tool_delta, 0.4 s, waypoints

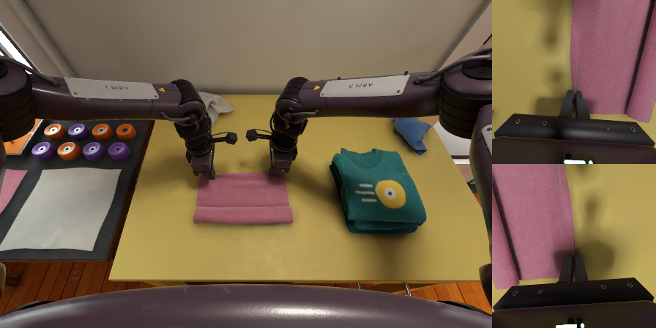R 84 620 385, -11 99 -7, 0 7 100, 4. L -107 620 375, 11 99 -7, 0 -7 -100, 6. Base. Head 0 56. Camera 1415, 0 83 55, 100 0 0

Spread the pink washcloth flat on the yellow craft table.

R499497498500499501502 L499503498500500500501 B500500500
